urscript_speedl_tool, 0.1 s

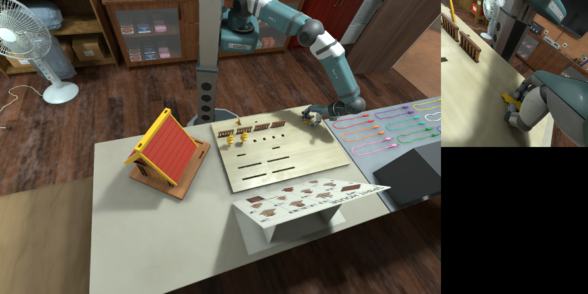R 515 772 680, -18 98 -11, -52 0 85, 3, tips 18 32 107, 19 58 109, 6 43 74. Base. Camera 1588, 7 84 54, 100 -8 0

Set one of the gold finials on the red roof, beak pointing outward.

speedl(in_tool([0.000, 0.000, 0.000, 0.00, 0.00, 0.00]), a=5)
rq_move(251)
set_thumb([-0.001, 0.026, 0.003])
set_index([0.002, -0.016, -0.006])
set_middle([-0.005, 0.000, -0.019])
set_base([0.000, 0.000, 0.00])
